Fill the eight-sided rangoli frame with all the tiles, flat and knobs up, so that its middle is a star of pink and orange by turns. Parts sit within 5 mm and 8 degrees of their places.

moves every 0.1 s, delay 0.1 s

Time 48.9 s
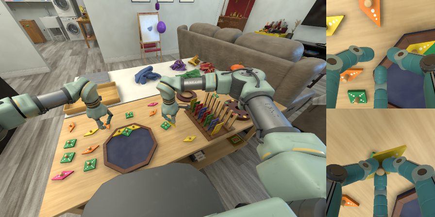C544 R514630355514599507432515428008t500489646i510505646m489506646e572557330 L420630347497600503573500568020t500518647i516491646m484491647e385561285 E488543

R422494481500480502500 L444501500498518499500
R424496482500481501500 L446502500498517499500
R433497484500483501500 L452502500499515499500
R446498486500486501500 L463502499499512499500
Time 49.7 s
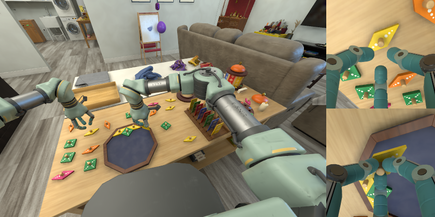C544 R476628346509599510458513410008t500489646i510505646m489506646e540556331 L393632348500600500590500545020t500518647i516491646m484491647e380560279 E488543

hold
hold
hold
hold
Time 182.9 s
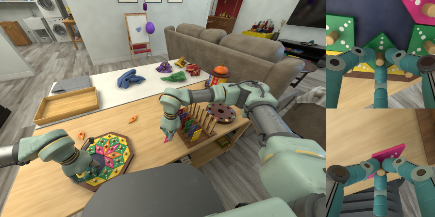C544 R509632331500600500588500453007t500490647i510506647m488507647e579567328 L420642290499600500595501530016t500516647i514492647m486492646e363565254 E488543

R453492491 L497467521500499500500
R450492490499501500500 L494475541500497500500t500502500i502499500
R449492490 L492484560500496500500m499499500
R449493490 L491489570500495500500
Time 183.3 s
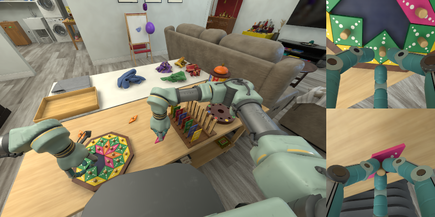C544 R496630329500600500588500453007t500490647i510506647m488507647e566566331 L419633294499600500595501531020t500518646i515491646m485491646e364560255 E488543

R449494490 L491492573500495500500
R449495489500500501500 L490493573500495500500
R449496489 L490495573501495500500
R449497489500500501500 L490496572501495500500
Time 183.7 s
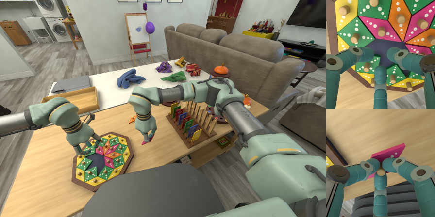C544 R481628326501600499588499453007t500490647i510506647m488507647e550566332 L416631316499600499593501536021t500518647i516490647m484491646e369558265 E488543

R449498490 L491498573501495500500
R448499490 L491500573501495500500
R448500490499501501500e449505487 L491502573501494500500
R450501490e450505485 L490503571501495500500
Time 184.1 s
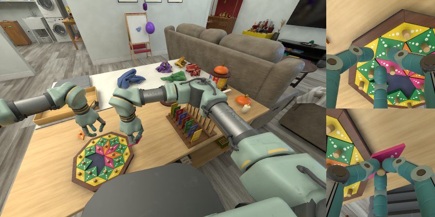C544 R467628323500600499588499453007t500490647i510506647m488507647e535565330 L413630335500600499591500540021t500518647i516490647m484491646e379558278 E488543

R457501491e455506485 L491503561501495500500
R466500493e466504487 L493502549
R479499495 L496501530
L499500515501499501500
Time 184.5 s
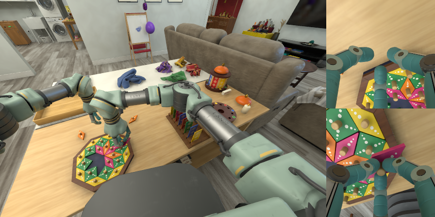C544 R450629320500600497588499452007t500490647i510506647m488507647e521566325 L410632358501600499589500546021t500518647i516490647m484491646e393560291 E488543

L500499505
Rt500505497i491497495
hold
hold
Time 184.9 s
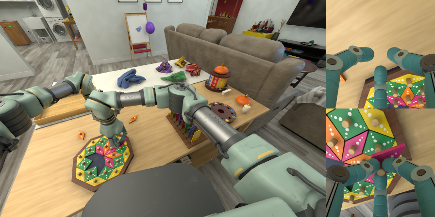C544 R448629320500600498588499452007t500490647i510506647m488507647e518567324 L410632363500600500589500546021t500518647i516490647m484491646e397561294 E488543

hold
R501499499
hold
L502498498
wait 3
B500501500
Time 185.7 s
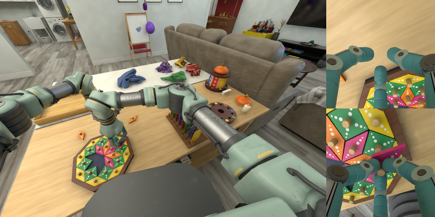C544 R447629320499600498588499452007t500490646i509506647m488507647e518567324 L410632362500600500589500546021t500518647i516490647m484491646e397561294 E488543

B497509502
B492522506
B486538510
R496498496 L495498495 B483548513
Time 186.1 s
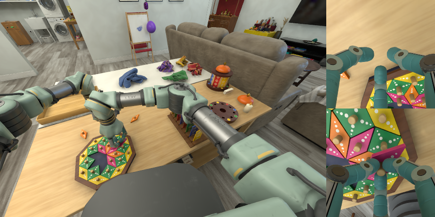C544 R446629319499600497588500452007t500490646i509506647m488507647e516567323 L409632362499600499589501546021t500518647i516490647m484491646e394561292 E488543

Ri492497496m509496495 B482551513
B484545512
R504499502500500500500 B488532509
B494516504
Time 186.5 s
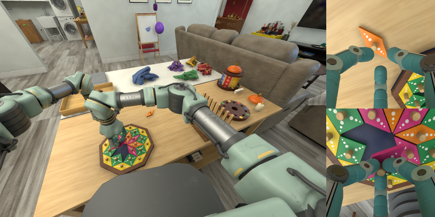C544 R448629320500600498588499452007t500490646i510506647m489507646e522567326 L410632363501600500589499547021t500518647i516490647m484491646e400561296 E488543

hold
hold
hold
hold
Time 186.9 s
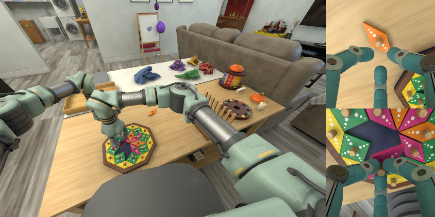C544 R448629320499600498588499452007t500490646i510506647m489507646e518567324 L410632363499600500589501546021t500518647i516490647m484491646e396561294 E488543

hold
hold
hold
hold
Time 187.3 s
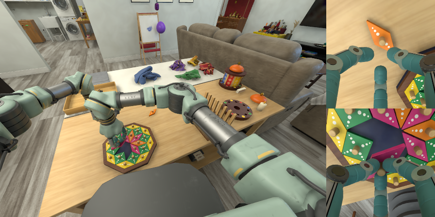C544 R448629320500600498588499452007t500490646i510506647m489507646e518567324 L410632362500600500589500546021t500518647i516490647m484491646e397561294 E488543

hold
hold
hold
R501512500498499500500 L501511499
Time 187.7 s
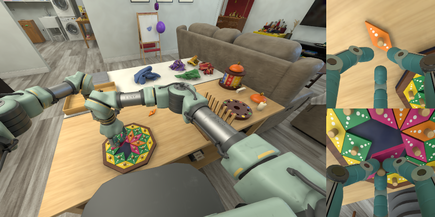C544 R447629320500600498588499452007t500490646i510506647m489507646e518567324 L410632362500600500589500546021t500518647i516490647m484491646e396561294 E488543

R502525501497499500500 L502524499
R502535501 L502534499
R502535500 L501534500t500495500i497502500m503502500
R501528499 L501526499i496503500m504502500
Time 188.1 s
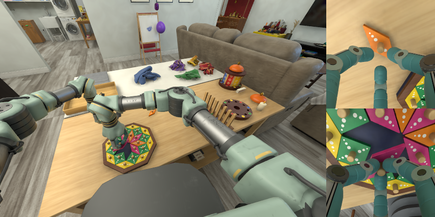C544 R448636320500600495588498453007t500490646i510506647m489507646e518570324 L410639363500600500589500546020t500518647i516490647m484491646e397564294 E488543

R501520498 L501518499t500495500i496503500m504502500
R499513497 Lt500495500i496503500m504502500
R498508495t500503499i494497497m507496497 L501505499t500495500i496503500m504503500
R498504495t500501500i498499499m502499499 Li498501500m504503500
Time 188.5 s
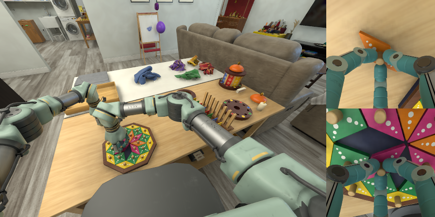C544 R447643320500600495588498453007t500490646i510506647m489507646e518576323 L410645363500600500589500546010t500512647i512494647m488493647e399569295 E488543

R499502496t500499500i501500500m499500500 Lt500497498i496502497m504502497
Rt500498500i502501500m498501500 L501500498t500494496i491504495m509504495
Rt500497500i503502500m497502500 L501498498
R501494499t500497500 L501493498i492504496
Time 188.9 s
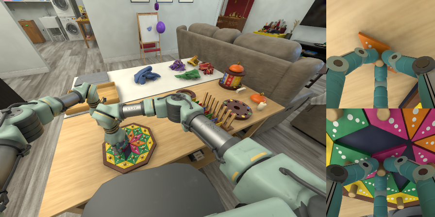C544 R447644319500600495588498453011t500488647i511507647m487507647e517577322 L410646363500600500589500546007t500510646i511494646m489494647e399569295 E488543

R501486499t500497500i503502500m498502500 L501485498
R501473499t500495500i504503500m499501500 L501473499
R503464503i503501500 L502464499
R512465520501500501500 L502468499
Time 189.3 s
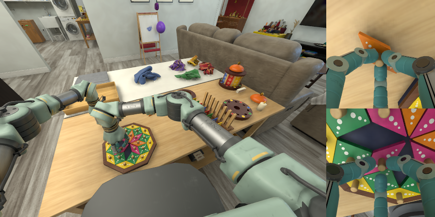C544 R447640319500600495588498453019t500483647i515509647m485509647e517575323 L410642363500600500589500546007t500510646i511494646m489494647e398568294 E488543

R522473541503500501500 L503477496
R531483559504500502500 L511484487500504500500
R536489568505500502500 L523484476500508500500
R538492571506500502500e531494511 L537484463500514500500
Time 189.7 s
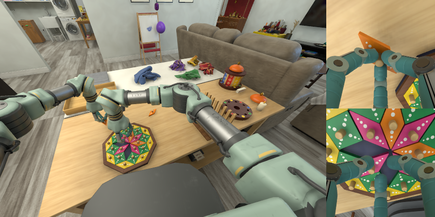C544 R453632331499600498588500453021t500482647i516509647m485509647e522568326 L411635361500600500589500545007t500510646i511494646m489494647e396562294 E488543

R538492570506500502500e528495509 L547485452500518500500
R538494570506500502500e524497507 L554488444500520500500
R538496571506500502500e520498505 L556489441500521500500
R538499571507500502500e515501504 L558491440499522500500
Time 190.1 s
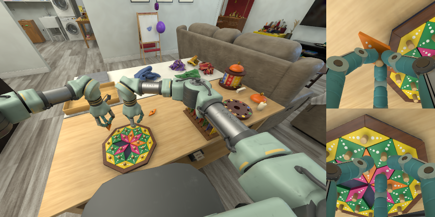C544 R463630353497600503588505453021t500482647i516509647m485509647e532565329 L424630348500600501596500529007t500510646i511494646m489494647e389558288 E488543

R538501571507500502500 L558492441499522500500
R538503571507500502500 L558494441499522500500
R537504569506500502500 L557495442499521500500t500496498i492503496m509504495
R533504560505500502500 L553496445499520499500
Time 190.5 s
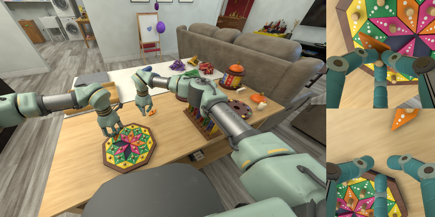C544 R473630372495599509588509453021t500482647i516509647m485509647e536565330 L439629332499600501600501509007t500510646i511494646m489494647e388556287 E488543

R527504548505500501500 L545497452499517499500
R518502530 L531498467500512499500
L517499481
L507499492
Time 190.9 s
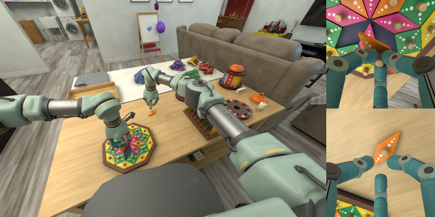C544 R482632389493599513588512454021t500482647i516509647m485509647e534567329 L454628317500600500599500489007t500510646i511494646m489494646e391555290 E488543

L503499497499501500500
hold
hold
hold
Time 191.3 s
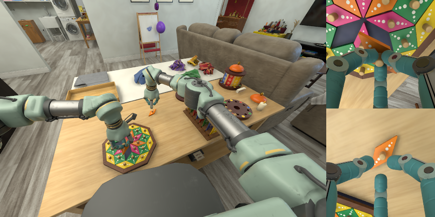C544 R483632391494599514588513454021t500482647i516509647m485509647e533567329 L456628315500600500599500487007t500510646i511494646m489494646e392556290 E488543

hold
L500499500
R501498497
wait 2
R501498498
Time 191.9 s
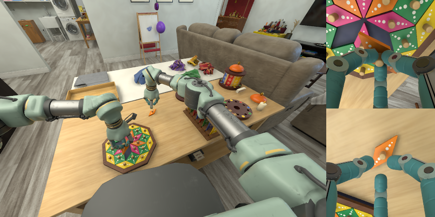C544 R482632391494599515588513454021t500482647i516509647m485509647e534567329 L456628315500600500599500487007t500510646i511494646m489494646e392556290 E488543

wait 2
R501498498
R501505498 L501506499501500501500
R501518498 L502519499
R501529498 L503530498
R501534498 L502535499501500501500t500496498i491502495m509503495
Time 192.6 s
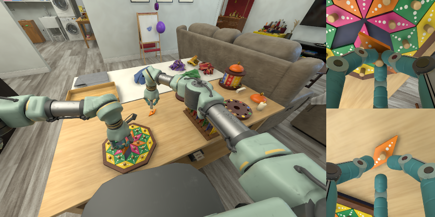C544 R482633391494599515588513454021t500482647i516509647m485509647e533568329 L456630316500600500599500487007t500510646i511494646m489494646e392557291 E488543

R501530497t500505500i495497500m504497500 L501531499
R502522498 L501524499
R502514497t500505500i495497500m504497500 L501517499
R502507498t500505500i495497500m505497500 L501510499
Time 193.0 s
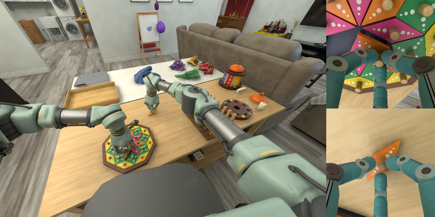C544 R482643390494599514588512454014t500485647i513507647m487508647e531573328 L456640315499600501599501487007t500510646i511494646m489493646e393563291 E488543

R501503497t500505500i495497500m505497500 L501506499t500498499i496501498m505502498
Rt500502499i497499498m502499499 L501503499t500501500i500501500m501500500
Rt500504497i493496495m506497496 Lt500502500i501499500m499499500
Rt500506496i490495494m508495495 Lt500503500i502499500m498499500
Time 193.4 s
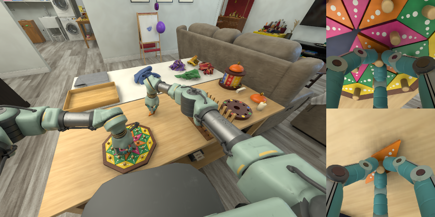C544 R482645391494599515588513454009t500488648i511506648m489506648e530575328 L456643315499600501599501487008t500511646i511493646m489493647e393565292 E488543

Ri491495495 Li502498500m498499500
Rm507496496 L500499499
Lt500502500i500499500
Lt500502500
Lt500502500
R501496498 L501496499i501500500
R501490498 L501490499
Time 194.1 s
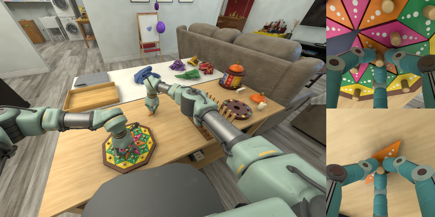C544 R482646391494599515588512454008t500488646i510506647m490505646e530575328 L456643315499600501599501487015t500515646i513492646m486492647e393565292 E488543

R501480498 L501480499t500503500i502499500m498499500
R502467498 L501468500
R496461488500504501500 L491464495
R485463470499511501500 L475470487
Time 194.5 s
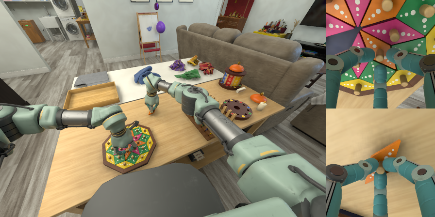C544 R482642390494599515588512454008t500488646i510506647m490505646e532572328 L456639315499600501599501487019t500518646i515491646m485491647e393563291 E488543

R473471452498519500500 L458480478
R465480440497524500500 L447488473
R462486435497527500500e491498498 L442492471
R461490434498528500500 L441495471
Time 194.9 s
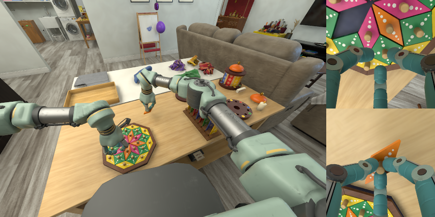C544 R477633382494599514582513444008t500488646i510506647m490505646e535566330 L448632312499600501599501487020t500519646i515491646m485491647e384557284 E488543

R461491434498528500500 L441496471
R462492434499528500500 L442497471499500500500
R462493434499528500500 L442498471
R462494434499528500500 L442500470
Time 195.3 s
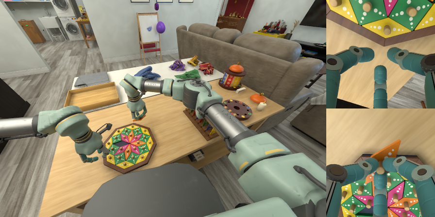C544 R464630360499599513560511421008t500488646i510506647m490505646e531566329 L428631303499600501599501487020t500519646i515491646m485491647e370555267 E488543

R461495435499528500500 L442502471
R461497435499528500500 L442503471500500500500
R464498440499526500500 L447503473
R471499449500522500500 L455503477
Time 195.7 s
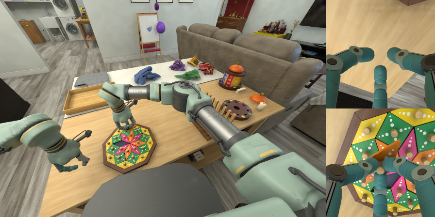C544 R452629341503599512534510407008t500488646i510506647m490505646e520567326 L410632294500600500599500487020t500519646i515491646m485491647e361556247 E488543

R480499463500516500500 L468502483
R489499478 L482501490
hold
hold
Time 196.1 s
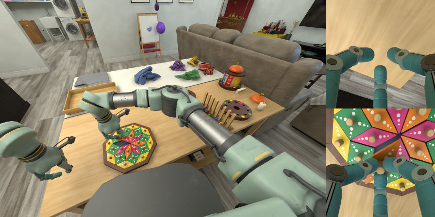C544 R445629329506599511516510402008t500488646i510506647m490505646e512568322 L399633289500600501599500487020t500519646i515491646m485491647e358557234 E488543

hold
hold
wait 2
R501499500
hold
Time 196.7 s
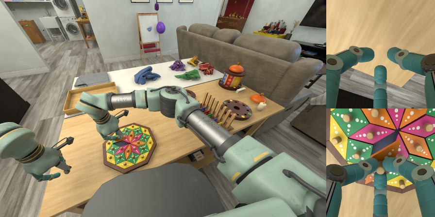C544 R444629327506599511514510401008t500488646i510506647m490505646e511568321 L398633288500600500599500487020t500519646i515491646m485491647e358557233 E488543

hold
hold
R501513500499501499500 L501495499
R501526500499502499500 L501492499
R501535500 L501487499
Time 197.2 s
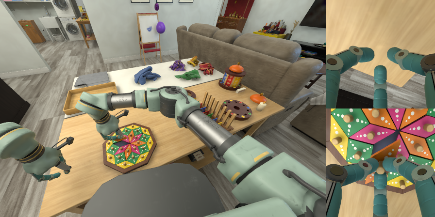C544 R444629327506599511514510401008t500488646i510506647m490505646e511568321 L398633288500600500599500487020t500519646i515491646m485491647e358557233 E488543

R501534500 L501484500
R501527499500501500500 L501481500
R501521499 L501480499
R501513499 L501479499
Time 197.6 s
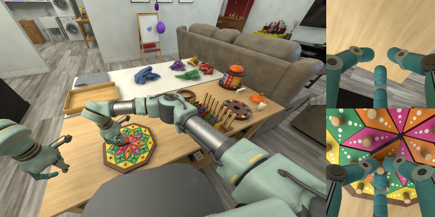C544 R444640327507599510512509401008t500488646i510506647m490505646e510575320 L398629288500600500599500487020t500519646i515491646m485491647e358556232 E488543

R501508499500500500500t500504498i494496497m506498497 L501479499
R501504499t500501499i498499499m502499499 L501479499
R501502499t500499500i501500500m499500500 L501479499
Rt500498500i502501500m498501500 L501479499
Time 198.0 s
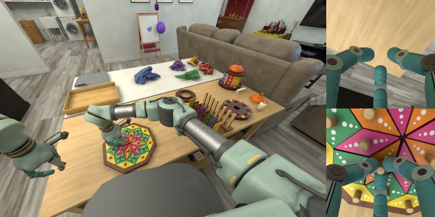C544 R444644327507599510512509401008t500488646i511506647m490506646e510577319 L398623288500600501599500487020t500519646i515491646m485491647e358554231 E488543

R501500499t500497500i503502500m497502500 L501480500
R501494499 L501483499
R502486499t500496500i503502500m496503501 L501486499
R501473499m495503501 L501490499
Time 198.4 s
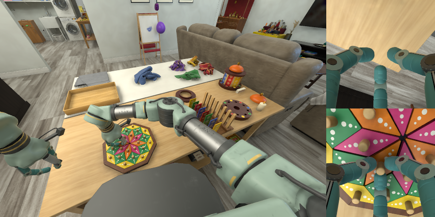C544 R444644327507599510512509401013t500485646i513507647m488506646e509578319 L398618288500600501599500487020t500519646i515491646m485491647e358553231 E488543

R505463500m497502500e504479506
R523461500e523479515
R546464501499500501500e545483524
R565469502e561487528
